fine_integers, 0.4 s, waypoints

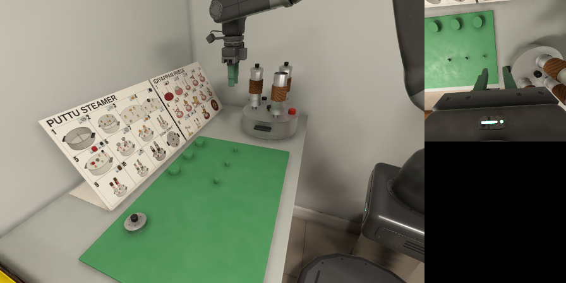R 660 -61 266, 0 0 -100, 23 -97 0, 32. Base. Camera 254 604 468, 53 -68 -50, -80 -59 -4
65954,-6111,26633,31171,3582,-57,3214,0,0,0

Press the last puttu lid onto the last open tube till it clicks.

65674,7619,21644,31214,3592,-53,3214,-1,-6,-3
